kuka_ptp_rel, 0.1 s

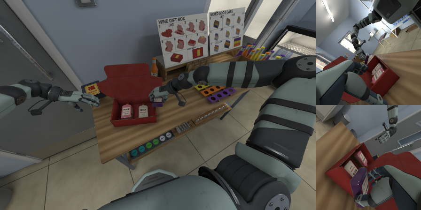R joints 135 48 42 117 20 -11 -91, 492 -130 923, 25 3 -97, 32 94 11, 51, tips 13 8 105, 18 74 105, 3 71 105, -10 63 102. L joints 122 45 40 75 5 -76 -108, 517 215 955, -5 -34 -94, 16 92 -35, 81, tips 13 11 103, 18 -89 104, 3 -90 105, -10 -90 102. Torso joints 640. Base. Camera 127 -21 1366, 59 -17 -79, -28 -96 0

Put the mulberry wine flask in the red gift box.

R: PTP_REL {A1 -3.51, A2 -3.54, A3 3.12, A4 -2.70, A5 -0.60, A6 -0.72, A7 -0.88}
R: GRIP(36.9)
R: SET_thumb({thumb_x -1.1, thumb_y -2.5, thumb_z -0.1})
R: SET_index({index_x 0.1, index_y 2.1, index_z 0.1})
L: PTP_REL {A1 -0.05, A2 -0.01, A3 -0.01, A4 0.04, A5 -0.02, A6 0.07, A7 -0.03}
